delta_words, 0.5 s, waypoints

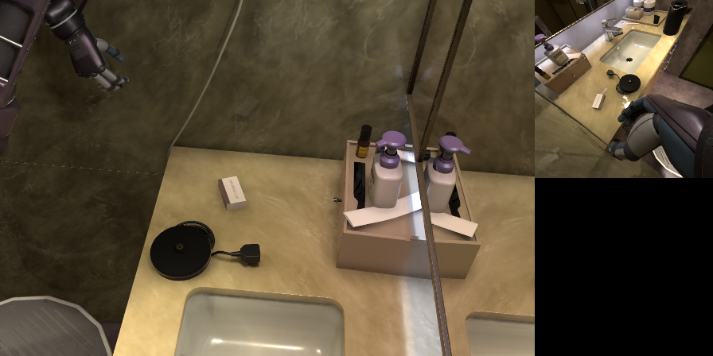R -253 692 982, 51 71 49, 18 47 -86, 34, tips 13 15 105, 20 62 105, 5 62 105, -9 34 56, -18 33 50. Camera 964, 3 70 71, 100 -4 0

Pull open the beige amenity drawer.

R right 86 down 27 near 32 tipaway 20 cw 23 tipleft 18 open 1t500500500i500501500m500500500r500500500l500500500
